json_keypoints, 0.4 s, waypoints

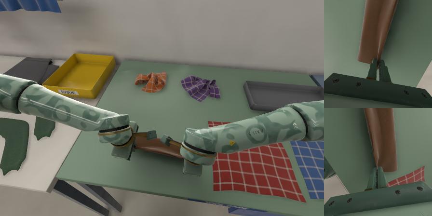R 364 -54 899, 27 -2 -96, 96 -5 27, 2. L 383 155 896, 26 -1 -97, -96 6 -26, 8. Base. Head 8 48. Camera 132 11 1409, 66 9 -74, 14 -99 0
{"right": {"points": [331.6, -50.9, 1014.8, 353.2, -53.2, 896.3, 374.5, -54.3, 902.3]}, "left": {"points": [352.1, 156.2, 1011.9, 369.9, 155.9, 892.4, 397.1, 154.3, 899.8]}, "base": [0.0, 0.0, 0.000], "head": [0.140, 0.838]}

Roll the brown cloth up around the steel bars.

{"right": {"points": [330.8, -51.1, 1002.0, 352.4, -53.6, 883.3, 376.5, -54.8, 890.4]}, "left": {"points": [351.0, 156.2, 999.5, 370.9, 156.1, 880.3, 397.8, 154.5, 888.1]}}
